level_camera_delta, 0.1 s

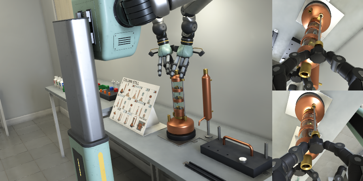R 202 310 1416, -20 98 6, -46 -4 -89, 24, tips 0 -24 144, 23 90 138, 0 17 145, -23 90 138. L 152 310 1495, 16 98 -14, 48 4 88, 24, tips 0 22 144, 23 -93 137, 0 -19 146, -23 -93 137. Base. Camera 674, -3 26 97, 99 11 0

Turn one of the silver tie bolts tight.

R499500499500557500485t500516494i500493504m500477490r500493504 L500499502500557499485t500483494i500507504m500523490r500507504 B500500500
